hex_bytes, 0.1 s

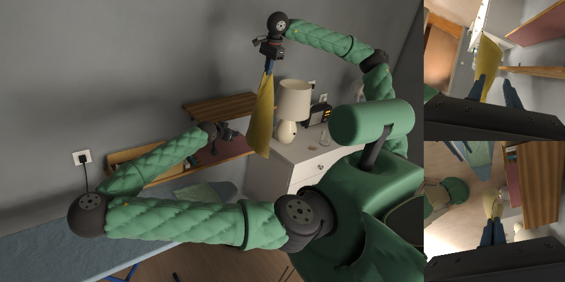R 268 377 1210, -4 100 8, -50 -9 86, 3. L 114 611 1059, 56 40 73, -79 0 61, 39. Base. Camera 975, 2 53 85, 100 -4 0

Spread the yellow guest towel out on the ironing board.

800800800800800800FFF800800800800800800A65800800800
